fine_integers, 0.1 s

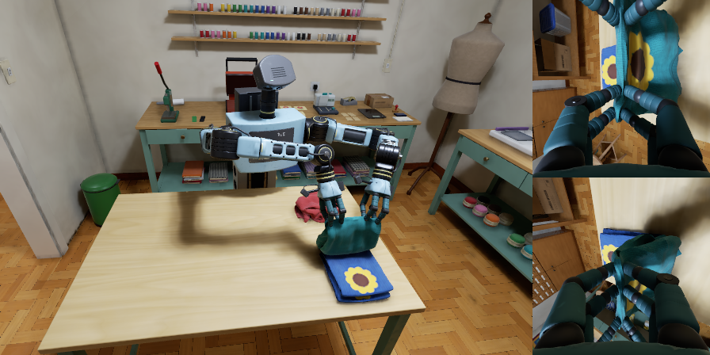R 532 74 184, 52 7 -85, -84 17 -51, 2, tips 19 -10 128, 19 8 128, -19 9 129, -19 -9 129. L 557 196 186, 42 -39 -82, -84 18 -51, 0, tips 18 10 128, 19 -6 128, -19 -13 130, -19 6 127. Base. Camera 1128 -392 788, -80 30 -53, 33 94 4
53209,7377,18419,-17198,20066,-4107,195,1877,-1019,12798,1857,795,12810,-1857,897,12866,-1857,-940,12864,55691,19580,18618,-17364,23236,-8887,12,1782,985,12849,1857,-646,12788,-1857,-1270,12991,-1857,555,12720,0,0,0

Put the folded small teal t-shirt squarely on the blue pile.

55430,6920,17153,-17120,19953,-4250,0,1825,1000,11633,1857,-2320,10596,-1857,-2301,10578,-1857,2274,10621,57914,19220,17334,-17332,23070,-8968,0,1855,-1139,11660,1857,2436,10584,-1857,2214,10613,-1857,-2339,10589,-12,-11,-1
